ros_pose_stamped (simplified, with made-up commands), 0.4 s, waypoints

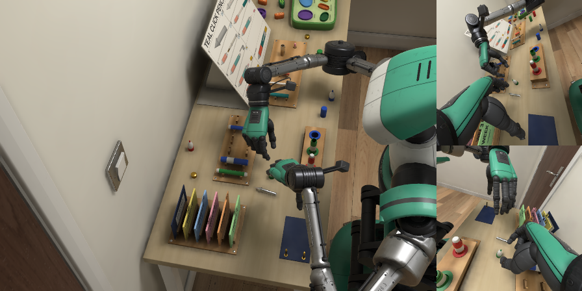R 465 -58 100, -33 14 -93, 21 98 7, 20, tips 15 23 124, 15 71 125, 7 44 74, -10 40 66, -21 39 60. L 389 86 137, 0 0 -100, -49 87 0, 96, tips 15 12 123, 21 -106 124, 4 -106 125, -13 -107 122, -28 -104 102. Base. Camera 352 859 1298, 18 -60 -78, -98 -21 -6
right_pose: {position: {x: 0.4654, y: -0.0577, z: 0.1003}, orientation: {x: -0.095, y: -0.978, z: -0.053, w: 0.175}}
right_gripper: {position: 0.0198}
right_thumb: {thumb_x: 0.0149, thumb_y: 0.0226, thumb_z: 0.1243}
right_index: {index_x: 0.0149, index_y: 0.0711, index_z: 0.1255}
right_middle: {middle_x: 0.0066, middle_y: 0.0436, middle_z: 0.0742}
right_ring: {ring_x: -0.0100, ring_y: 0.0401, ring_z: 0.0661}
right_little: {little_x: -0.0214, little_y: 0.0390, little_z: 0.0596}
left_pose: {position: {x: 0.3889, y: 0.0856, z: 0.1366}, orientation: {x: 0.255, y: -0.967, z: 0.000, w: 0.002}}
left_gripper: {position: 0.0960}
left_thumb: {thumb_x: 0.0151, thumb_y: 0.0120, thumb_z: 0.1231}
left_index: {index_x: 0.0211, index_y: -0.1057, index_z: 0.1242}
left_middle: {middle_x: 0.0040, middle_y: -0.1062, middle_z: 0.1253}
left_ring: {ring_x: -0.0125, ring_y: -0.1069, ring_z: 0.1215}
left_little: {little_x: -0.0281, little_y: -0.1044, little_z: 0.1022}
base: {forward: 0.0000, left: 0.0000, turn_left: 0.000}

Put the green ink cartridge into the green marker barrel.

right_pose: {position: {x: 0.5352, y: -0.0158, z: 0.0642}, orientation: {x: -0.002, y: -0.999, z: 0.002, w: -0.044}}
right_gripper: {position: 0.0194}
right_thumb: {thumb_x: 0.0151, thumb_y: 0.0224, thumb_z: 0.1243}
right_index: {index_x: 0.0148, index_y: 0.0709, index_z: 0.1254}
right_middle: {middle_x: 0.0066, middle_y: 0.0438, middle_z: 0.0743}
right_ring: {ring_x: -0.0101, ring_y: 0.0400, ring_z: 0.0658}
right_little: {little_x: -0.0207, little_y: 0.0391, little_z: 0.0591}
left_pose: {position: {x: 0.3888, y: 0.0856, z: 0.1366}, orientation: {x: 0.255, y: -0.967, z: 0.000, w: 0.002}}
